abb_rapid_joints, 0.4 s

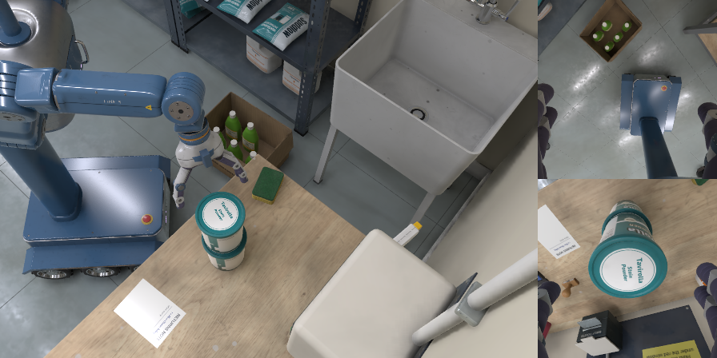R joints 164 22 72 -36 -80 -30, 552 -456 321, 13 -26 -96, 91 42 0, 125, tips 0 -72 145, 12 70 147, -12 71 146. L joints 161 0 73 0 -88 90, 547 225 321, 0 0 -100, 0 -100 0, 126, tips 0 75 145, 12 -74 147, -12 -74 147. Torso joints 666. Camera 613 -935 1223, 6 48 -88, 100 -7 3
T_ROB_R: MoveAbsJ [164.0,22.4,72.5,-35.7,-80.3,-30.2], vmax, fine, tool0;
T_ROB_R: g_MoveTo 125.1;
T_ROB_R: Set_thumb [0.0,-71.6,145.3];
T_ROB_R: Set_index [11.5,70.3,146.8];
T_ROB_R: Set_middle [-11.5,70.9,146.4];
T_ROB_L: MoveAbsJ [161.2,0.0,72.7,0.0,-87.6,90.0], vmax, fine, tool0;
T_ROB_L: g_MoveTo 126.1;
T_ROB_L: Set_thumb [0.0,75.2,145.4];
T_ROB_L: Set_index [11.5,-74.1,146.5];
T_ROB_L: Set_middle [-11.5,-74.1,146.5];
Set_torso [666.1];

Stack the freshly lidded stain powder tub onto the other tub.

T_ROB_R: MoveAbsJ [162.2,21.8,66.0,-31.2,-86.4,-33.6], vmax, fine, tool0;
T_ROB_R: g_MoveTo 125.3;
T_ROB_R: Set_thumb [0.0,-71.7,145.2];
T_ROB_R: Set_index [11.5,70.4,146.8];
T_ROB_L: MoveAbsJ [161.2,0.0,72.6,0.0,-87.6,90.0], vmax, fine, tool0;
